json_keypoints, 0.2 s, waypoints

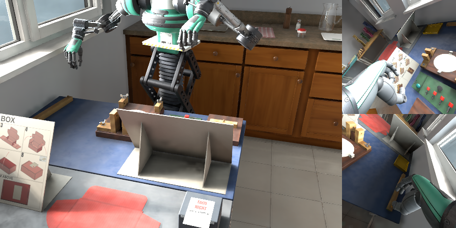R 398 -331 968, 0 0 -100, 98 20 0, 28, tips 15 25 125, 24 68 125, 6 68 125, -10 41 66, -21 39 60. L 399 331 1159, 0 0 -100, -98 21 0, 23, tips 18 -21 113, 16 -75 116, 6 -43 83, -10 -40 66, -21 -40 59. Base. Camera 1572 940 1542, -76 -45 -46, -51 86 0
{"right": {"points": [398.4, -331.0, 1088.0, 374.6, -335.6, 968.0, 421.8, -325.7, 967.9], "thumb": [15.0, 24.9, 124.5], "index": [23.5, 68.1, 125.4], "middle": [6.0, 68.2, 125.0], "ring": [-9.7, 40.7, 65.6], "little": [-20.9, 38.6, 59.7]}, "left": {"points": [398.9, 331.4, 1278.7, 378.2, 336.0, 1158.7, 419.8, 326.9, 1158.7], "thumb": [17.6, -21.5, 112.6], "index": [16.2, -74.9, 116.5], "middle": [5.7, -43.2, 83.0], "ring": [-9.7, -40.0, 66.3], "little": [-21.4, -39.6, 59.2]}, "base": [0.0, 0.0, 0.000]}

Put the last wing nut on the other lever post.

{"right": {"points": [398.2, -330.8, 1088.1, 374.7, -335.1, 968.1, 421.2, -325.7, 968.1], "thumb": [14.9, 25.0, 124.6], "index": [23.5, 67.7, 125.4], "middle": [6.0, 68.1, 124.9], "little": [-20.6, 38.6, 59.7]}, "left": {"points": [399.1, 331.2, 1278.5, 348.1, 342.9, 1158.6, 449.9, 319.8, 1158.4], "thumb": [17.7, 8.8, 124.1], "index": [20.3, -103.7, 124.6], "middle": [5.6, -91.0, 125.1], "ring": [-10.4, -40.4, 65.8], "little": [-21.0, -39.6, 58.3]}, "base": [-0.1, 0.0, -0.001]}
